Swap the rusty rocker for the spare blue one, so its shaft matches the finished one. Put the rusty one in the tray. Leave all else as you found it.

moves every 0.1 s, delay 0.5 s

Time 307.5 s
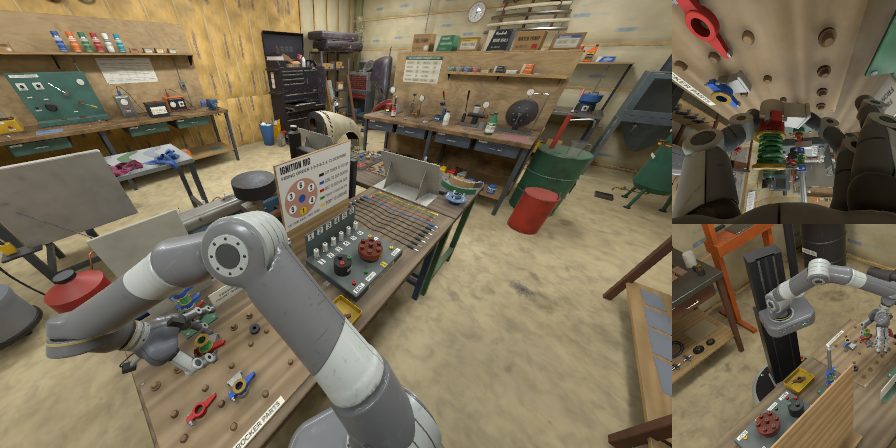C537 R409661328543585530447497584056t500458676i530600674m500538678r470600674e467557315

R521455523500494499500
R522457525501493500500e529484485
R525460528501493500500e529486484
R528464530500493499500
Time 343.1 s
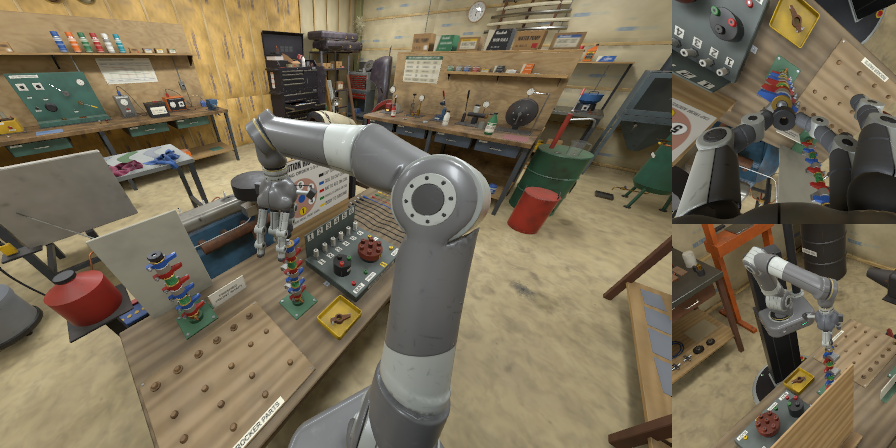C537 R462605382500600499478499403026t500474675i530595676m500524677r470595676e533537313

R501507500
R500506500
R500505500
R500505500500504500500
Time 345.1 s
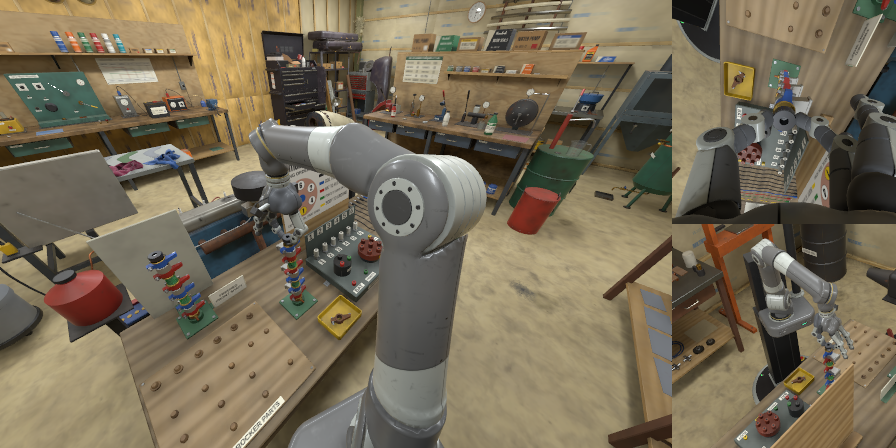C537 R462609382500600500421500561026t500474675i530595676m500524677r470595676e524533305

R500501501500548500500
R500501501500548500500
R500501501500548500500
R500501501500549500500
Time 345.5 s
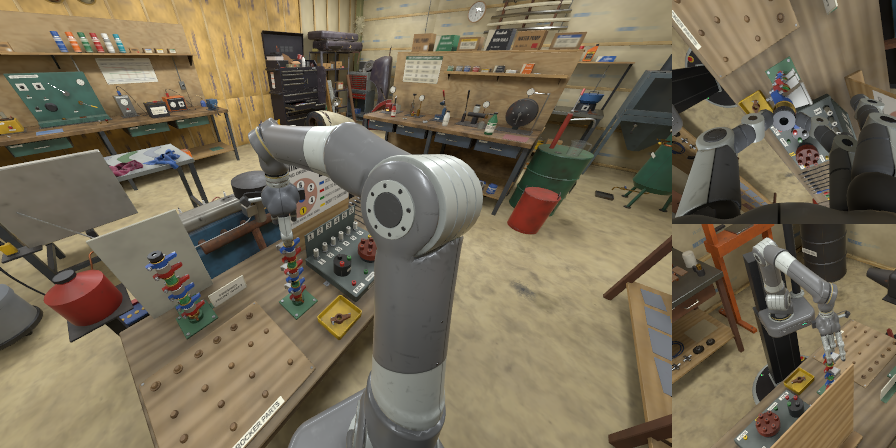C537 R462609382500600500484500599026t500474675i530595676m500524677r470595676e521533304

R500501501500549500500e499500500
R500501501500548500500
R501501501500548500500
R500501500500549500500
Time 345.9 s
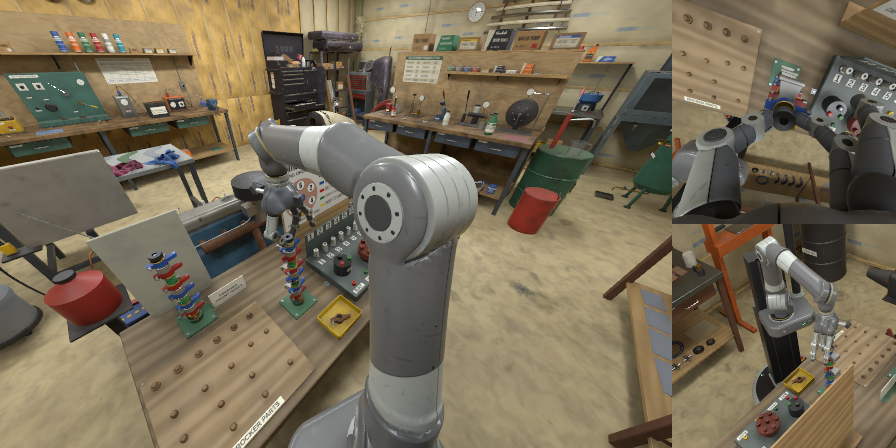C537 R462609382500600500555500583026t500474675i530595676m500524677r470595676e519532302

R500501500500549500500
R500501500500549500500
R500501500500548500500
R500501500500547500500
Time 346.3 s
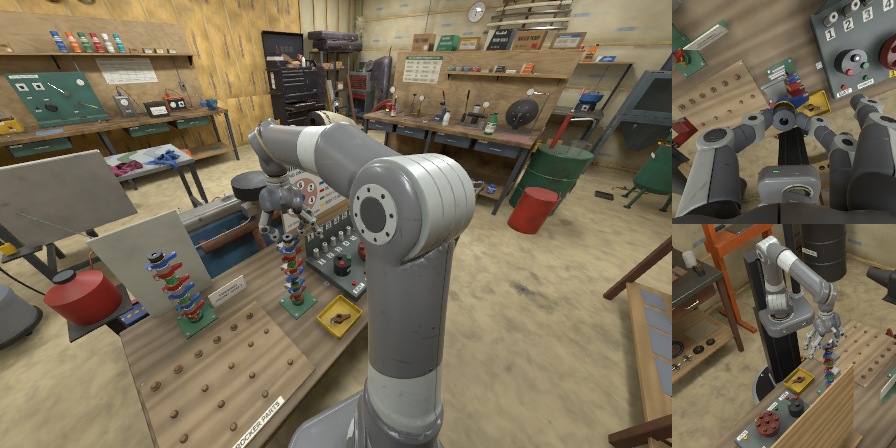C537 R462609382500600500597500523026t500474675i530595676m500524677r470595676e518532302

R500501500500532500500
R500500500500512500500
hold
hold
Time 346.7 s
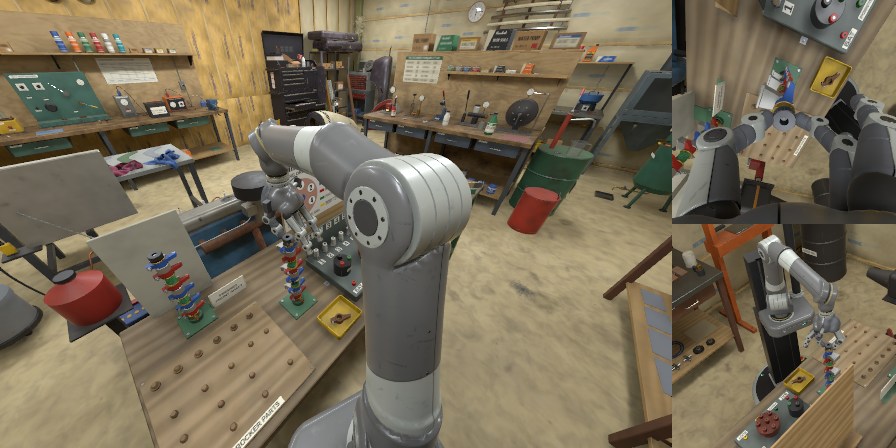C537 R462609382500600500586500449026t500474675i530595676m500524677r470595676e516532300

R500501500t500508498m500488497
Rt500501500m500498500
Rt500499500m500501500
Rt500497500m500502500
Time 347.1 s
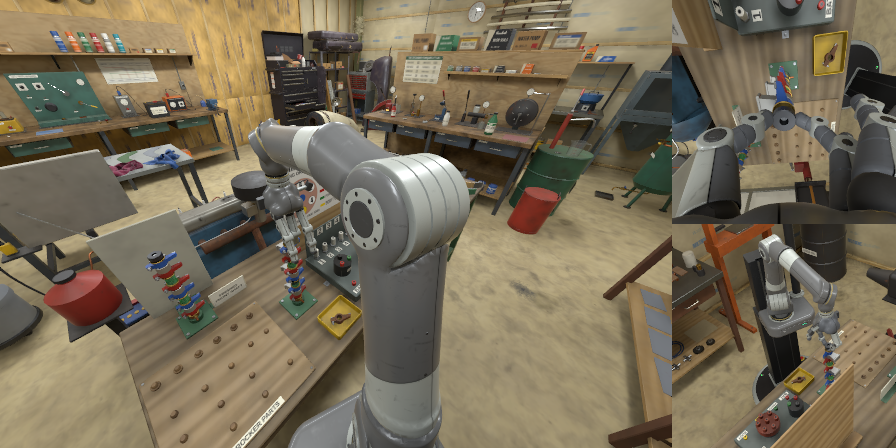C537 R462609382500600500561500421026t500474675i530595676m500524677r470595676e515531299

Rt500496500m500503500
R500500500500496500500m500503500
R500500501500479500500
R500500501500461500500t500498500i500513493m500502500r500513493e505500504
R501500500500453500500t500498500i500517491r500517491
R501500500500451500500i500517490m500501500r500517490
R500500500500451500500i500516489m500501500r500516489
R500500500500452500500t500499500i500514490r500514490
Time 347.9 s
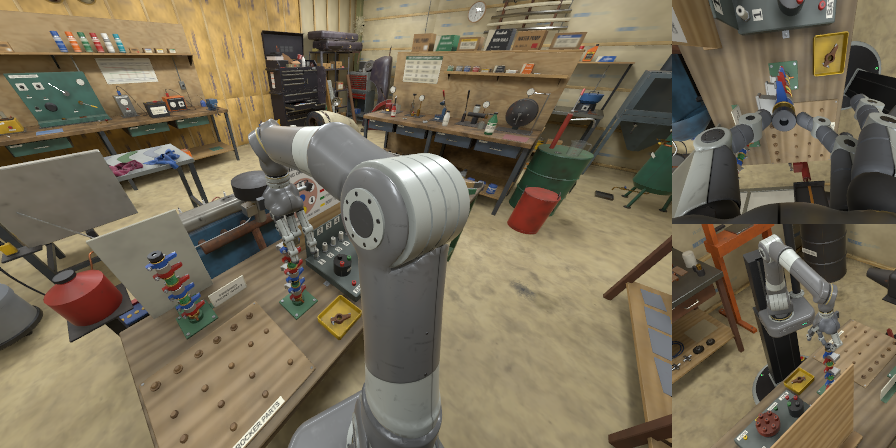C537 R462609382500600500563500423034t500470676i530595676m500528678r470595676e515531299

R500500500499452500500
R500499500500451500500i500506495r500506495
R500500501500451500500e506501504
R500500500500452500500
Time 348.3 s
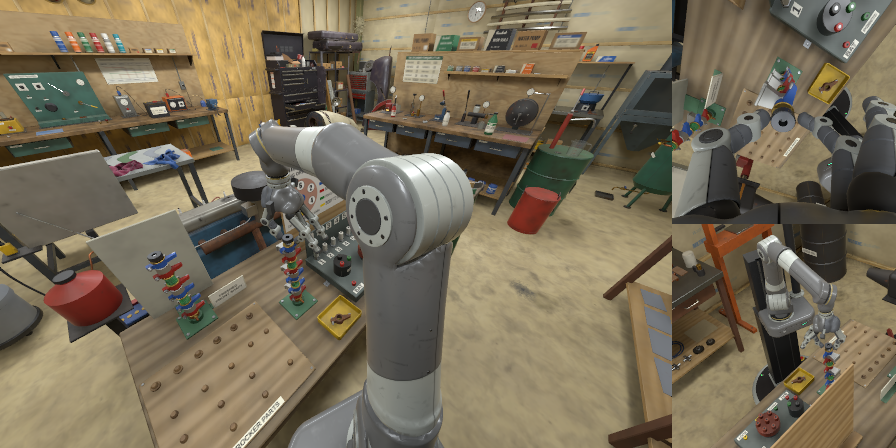C537 R462610382500600500598500479038t500468676i530610668m500529678r470610668e517532301

R500500500500452500500i500501499
R499500500500452500500
R499500500500452500500
R500500500500451500500
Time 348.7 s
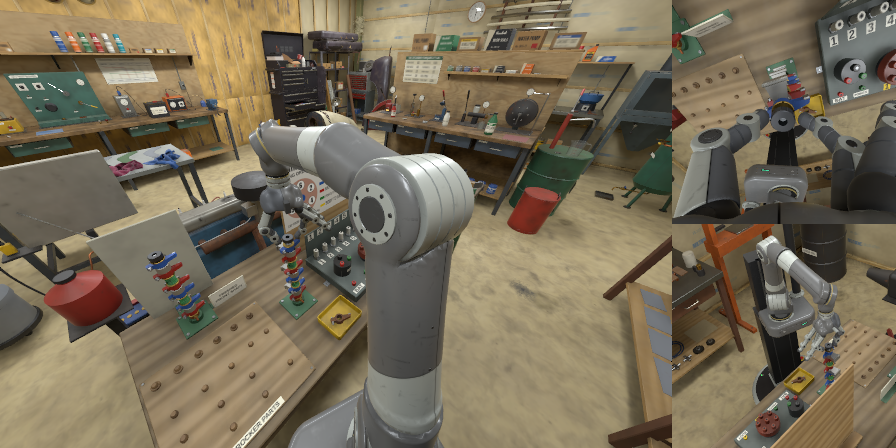C537 R462610383500600500585500552039t500468676i530623658m500530678r470623658e518532301

R500500499499451500500e507502505
R500500499500452500500
R501500501500452500500
R500500500500452500500
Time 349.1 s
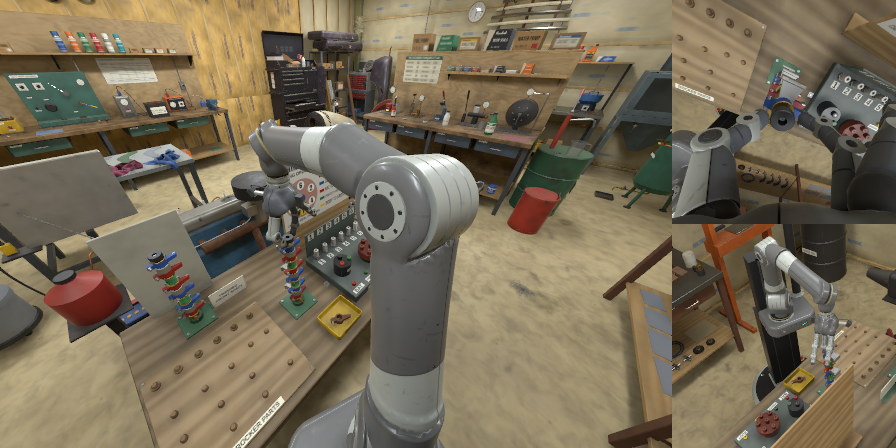C537 R462610383500600500527500596039t500468676i530624657m500530678r470624657e520532303

R499500500500452500500
R500500499500451500500e508503507
R500500499500450500500
R501501500500450500500
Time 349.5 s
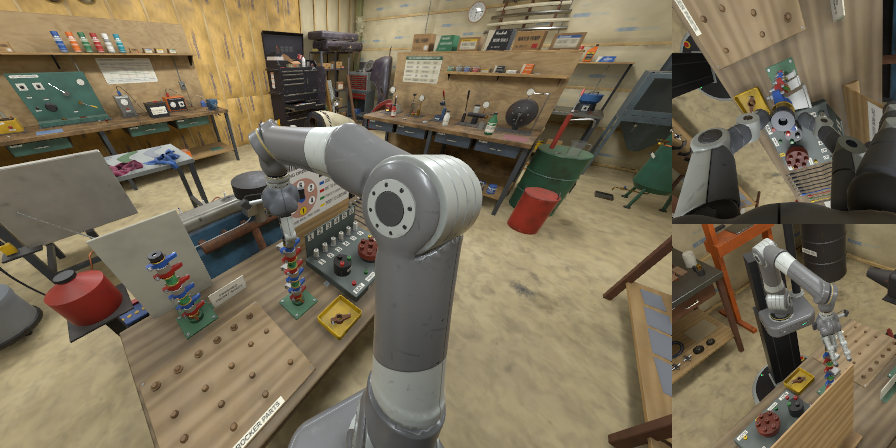C537 R462610382500600500453500588039t500468676i530624657m500530678r470624657e522533304

R500500499500450500500
R500500499500450500500e509504508
R500500500500449500500
R500500500500449500500
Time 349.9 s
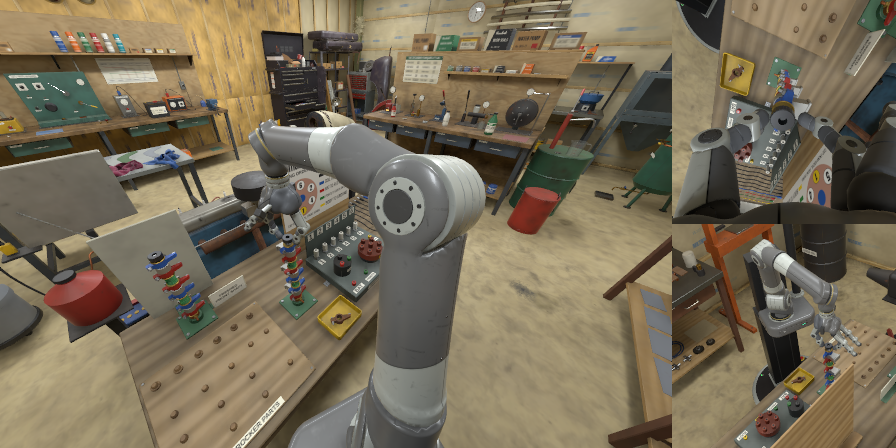C537 R462610382500600500403500523039t500468676i530624657m500530678r470624657e526534307

R500500500500449500500e511505510
R500500499500451500500e514508514
R501500500500467500500
hold
